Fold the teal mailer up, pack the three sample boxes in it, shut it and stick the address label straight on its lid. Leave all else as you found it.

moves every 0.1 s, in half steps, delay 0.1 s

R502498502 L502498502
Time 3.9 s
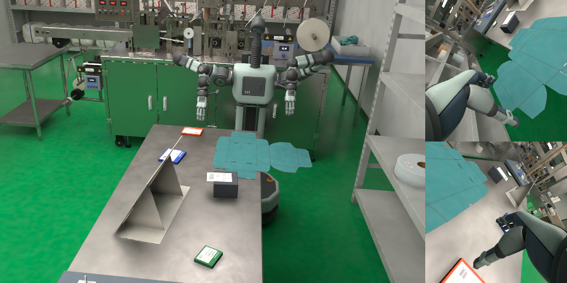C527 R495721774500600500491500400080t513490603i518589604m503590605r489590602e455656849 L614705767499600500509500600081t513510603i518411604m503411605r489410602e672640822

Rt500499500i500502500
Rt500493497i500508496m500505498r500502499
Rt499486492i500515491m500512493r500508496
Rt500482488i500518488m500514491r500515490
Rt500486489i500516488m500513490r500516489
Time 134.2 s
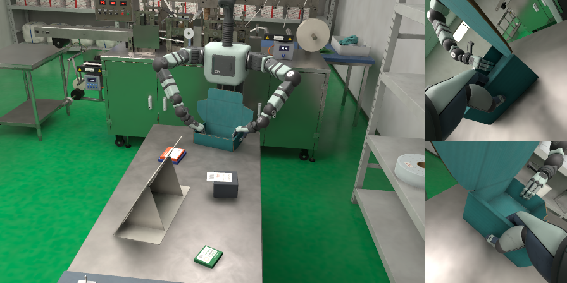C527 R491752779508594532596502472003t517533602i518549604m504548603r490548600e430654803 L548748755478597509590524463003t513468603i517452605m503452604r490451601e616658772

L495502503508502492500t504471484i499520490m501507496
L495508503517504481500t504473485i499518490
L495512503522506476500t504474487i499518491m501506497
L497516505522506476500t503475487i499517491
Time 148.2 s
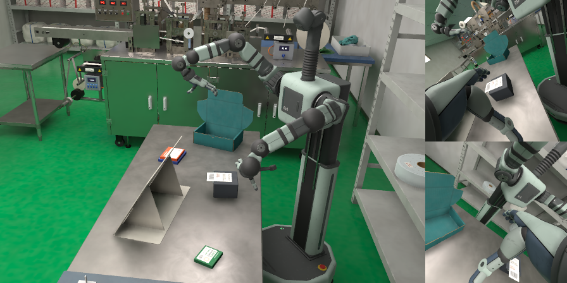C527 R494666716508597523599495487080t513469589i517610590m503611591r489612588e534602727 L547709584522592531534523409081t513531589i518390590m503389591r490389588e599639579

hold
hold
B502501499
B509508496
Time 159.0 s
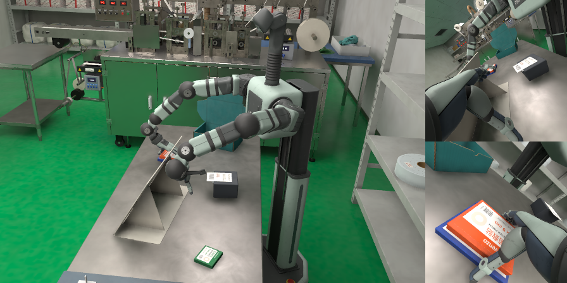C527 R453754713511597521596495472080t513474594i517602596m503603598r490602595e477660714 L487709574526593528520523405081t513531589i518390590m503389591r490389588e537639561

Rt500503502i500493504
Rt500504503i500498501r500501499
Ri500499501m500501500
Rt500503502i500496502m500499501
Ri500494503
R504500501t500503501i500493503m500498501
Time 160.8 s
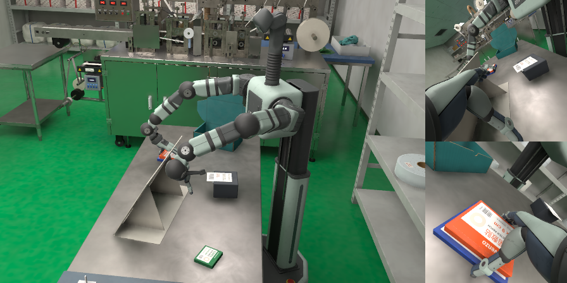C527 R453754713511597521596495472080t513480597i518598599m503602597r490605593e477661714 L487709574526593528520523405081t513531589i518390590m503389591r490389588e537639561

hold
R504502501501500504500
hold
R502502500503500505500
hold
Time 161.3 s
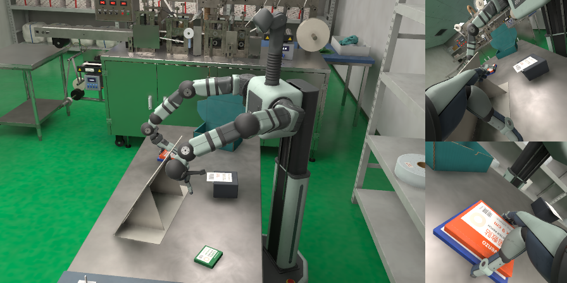C527 R453754713509597521596497472080t513480597i518599599m503602597r490605593e477659714 L487709574526593528520523405081t513531589i518390590m503389591r490389588e537639561

hold
R502504502t501502501i498493503
R502506500
R502506500
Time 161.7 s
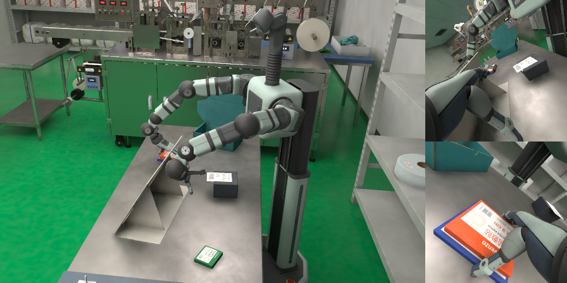C527 R453754713509597522596498472080t513480597i518599599m503602597r490605593e477659713 L487709574526593528520523405081t513531589i518390590m503389591r490389588e537639561

R502508500
Rt500502501
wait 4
Rt493501501i500497502m500497503r499497503
Rt493502502r499496503
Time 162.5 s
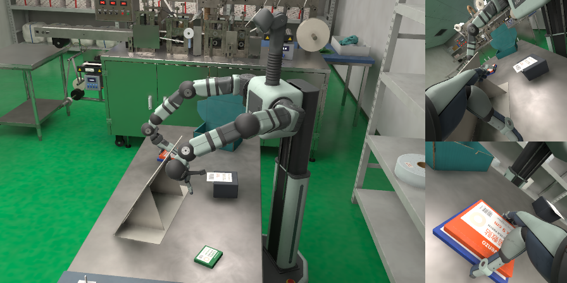C527 R453755713508597522596498472080t514479597i518599599m503602597r490605593e477660713 L487709574526593528520523405081t513531589i518390590m503389591r490389588e537640561

Rm500497503r499496503
Rt498502502m500497503r500495503
Rt500502501r500495503
Rm499496503r501495503
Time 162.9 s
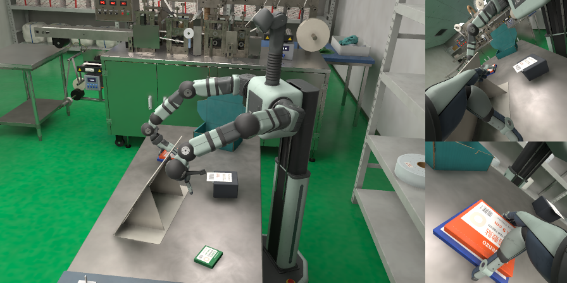C527 R453755713508597522596498472080t510478598i518601598m503600600r489600596e477660713 L487709574526593528520523405081t513531589i518390590m503389591r490389588e537640561

Rt501503501i499496502m499495502r501494503
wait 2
R502498502
R502492502
R502488500
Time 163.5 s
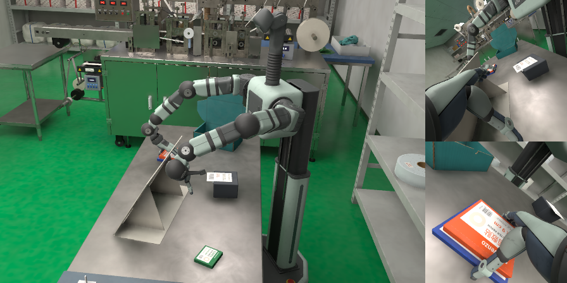C527 R453754713508597522596498472080t511478597i518599599m503598602r489598598e477659713 L487709574526593528520523405081t513531589i518390590m503389591r490389588e537640561

R504484499
R504482499
R504484499
R502488500i500497502
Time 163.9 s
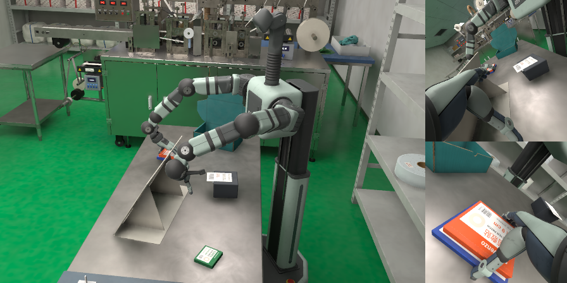C527 R453752713508597522596498472080t512478597i518599599m502597602r489597598e477656713 L487709574526593528520523405081t513531589i518390590m503389591r490389588e537639561

R502494500
hold
hold
hold
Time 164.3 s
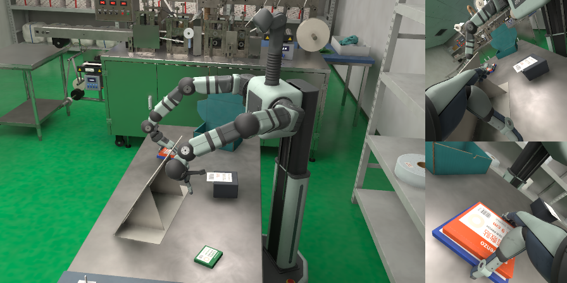C527 R453751712508597522596498472080t512479598i518599600m502597602r489597598e477655713 L487709574526593528520523405081t513531589i518390590m503389591r490389588e537639561

R506478501
R509460506
R521454517500502500500
R540462532
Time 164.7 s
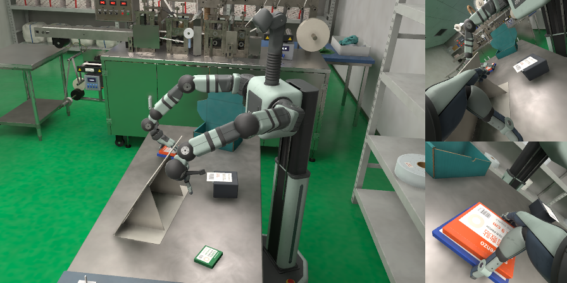C527 R454747713508597522596498472080t512479598i518599600m502597602r489597598e477650713 L487709574526592528520523405081t513531589i518390590m503389591r490389588e537639561

R551460547500502498500
R553456555502502498500
R550450559502502498500
R548446558502502498500
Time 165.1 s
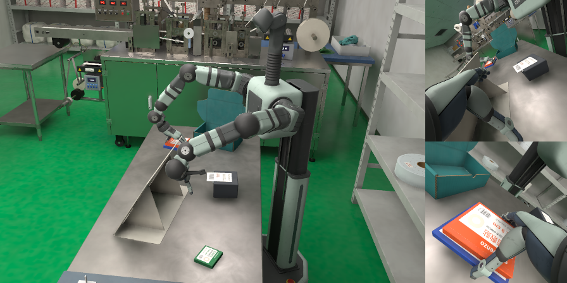C527 R462739722509597523595498470080t512479598i518599600m502597602r489597598e478637715 L487709574526592528520523405081t513531589i518390590m503389591r490389588e537639561

R552448559503504497500
R556454558
R563466555502502498500e517460508
R570476553502502498500
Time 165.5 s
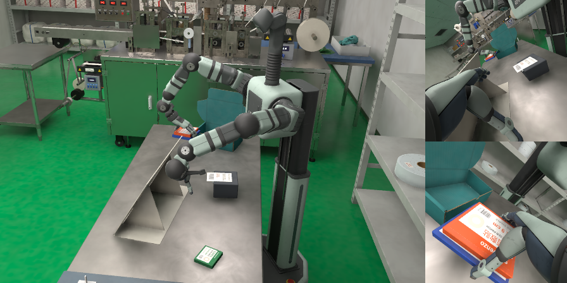C527 R473728734511597524595497468080t512479598i518599600m502597602r489597598e482625716 L487709574526592528520523405081t513531589i518390590m503389591r490389588e537639561

R574486552502502498500
R579492551502502498500
R580500547502502498500
R582504545502504498500
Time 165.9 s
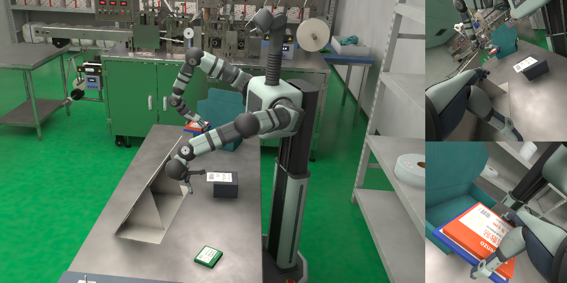C527 R488725746512596525594497467080t512479598i518599600m502597602r489597598e485619717 L487709574526593528520523405081t513531589i518390590m503389591r490389588e537640561

R580506543503504497500
R583510542
R583512542502502498500e481542483
R577512538502502498500e471572456
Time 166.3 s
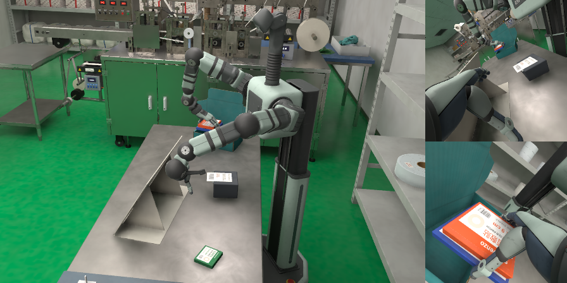C527 R505726755514596526594496465080t512479598i518599600m502597602r489597598e484620718 L487709574526593528520523405081t513531589i518390590m503389591r490389588e537640561

R546506523e478560462
R517500506
hold
hold
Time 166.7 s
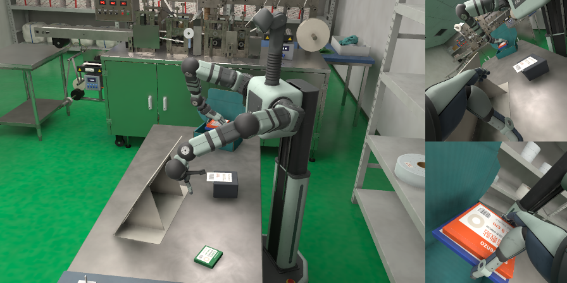C527 R515728760515595527593496464080t512479598i518599600m502597602r489597598e480631712 L487709574526592528520523405081t513531589i518390590m503389591r490389588e537640562

R506516518502502500500
R509534531504502499500
R509550525
R504560511
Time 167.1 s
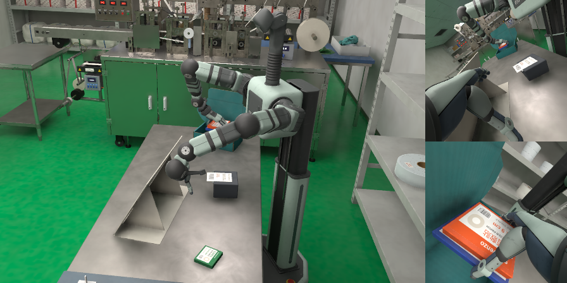C527 R516732763515595528593496463080t512479598i518599600m502597602r489597598e479634715 L487709574526593528520523405081t513531589i518390590m503389591r490389588e537640561

R502566502
R502566500
R502556498
R502544500
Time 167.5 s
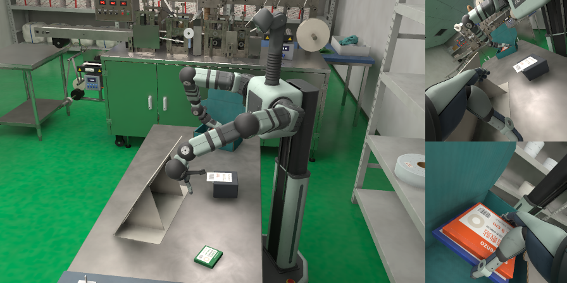C527 R516745765516595529593496463080t512479598i518599600m502597602r489597598e477645720 L487709574526593528520523405081t513531589i518390590m503389591r490389588e537640561

R502526500
hold
hold
hold
